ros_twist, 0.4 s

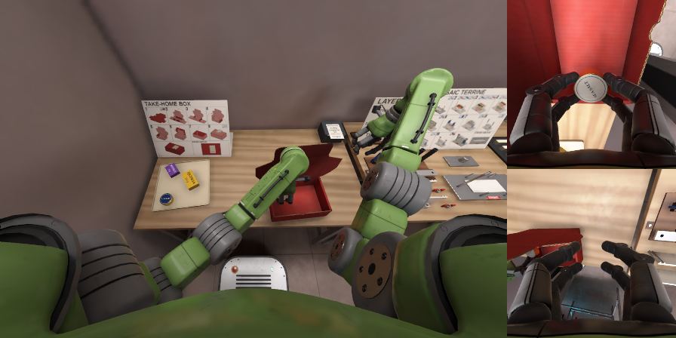R 523 -419 270, -1 17 -98, 8 -98 -18, 30, tips 18 -23 147, 18 23 147, -18 23 147, -18 -23 147. L 402 -123 104, -1 1 -100, -99 -11 0, 34, tips 19 24 146, 18 -26 146, -18 -25 146, -18 23 146. Base. Head 0 57. Camera 104 -4 782, 54 0 -84, 0 -100 0

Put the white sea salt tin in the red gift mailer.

right_twist: {linear: {x: -0.001, y: 0.001, z: 0.001}, angular: {x: 0.00, y: 0.00, z: 0.00}}
right_gripper: {position: 0.030}
right_thumb: {thumb_x: 0.000, thumb_y: 0.000, thumb_z: 0.000}
right_index: {index_x: 0.000, index_y: 0.000, index_z: 0.000}
right_middle: {middle_x: 0.000, middle_y: 0.000, middle_z: 0.000}
right_ring: {ring_x: 0.000, ring_y: 0.000, ring_z: 0.000}
left_twist: {linear: {x: 0.000, y: 0.001, z: -0.153}, angular: {x: 0.00, y: 0.00, z: 0.00}}
left_gripper: {position: 0.019}
left_thumb: {thumb_x: 0.000, thumb_y: 0.000, thumb_z: 0.000}
left_index: {index_x: 0.000, index_y: 0.000, index_z: 0.000}
left_middle: {middle_x: 0.000, middle_y: 0.000, middle_z: 0.000}
left_ring: {ring_x: 0.000, ring_y: 0.000, ring_z: 0.000}
cmd_vel: {linear: {x: 0.000, y: 0.000}, angular: {z: 0.000}}
head: {pan: 0.00, tilt: 0.00}
